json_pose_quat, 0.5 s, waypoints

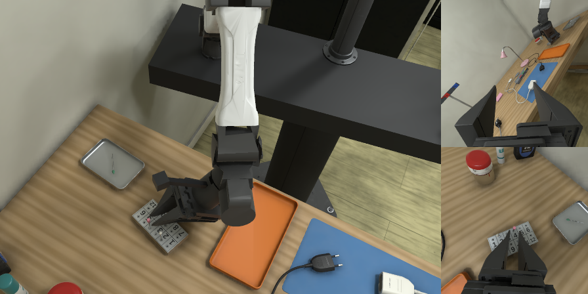R 521 -273 852, 35 -52 -78, -83 -56 1, 17. L 287 332 1020, 77 -64 -9, -55 -57 -62, 75. Camera 842 -110 1624, -55 -10 -83, -28 96 7
{"right": {"position": [0.521, -0.273, 0.852], "rotation": [0.159, 0.833, -0.442, 0.294], "gripper": 0.017}, "left": {"position": [0.287, 0.332, 1.020], "rotation": [0.008, 0.575, -0.466, 0.673], "gripper": 0.075}}

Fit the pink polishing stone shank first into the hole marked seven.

{"right": {"position": [0.526, -0.279, 0.840], "rotation": [0.156, 0.829, -0.447, 0.298]}}
